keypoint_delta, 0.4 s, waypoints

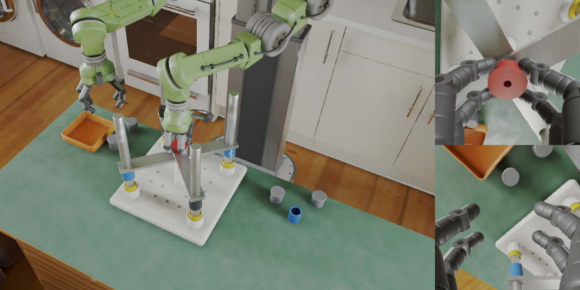R -294 862 947, 0 100 0, 94 0 33, 58, tips 18 -37 146, 18 37 147, -18 37 147, -18 -37 146. L -70 892 813, 0 100 0, -21 0 -98, 22, tips 19 19 145, 18 -19 145, -18 -18 145, -18 19 146. Base. Camera 1081, 3 74 68, 100 -4 0

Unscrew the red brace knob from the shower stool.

R500500500496500498505500501t500500500i500500500m500500500r500500500 L500500499526500521475500481t500490496i500515495m500515495r500484494 B500500500
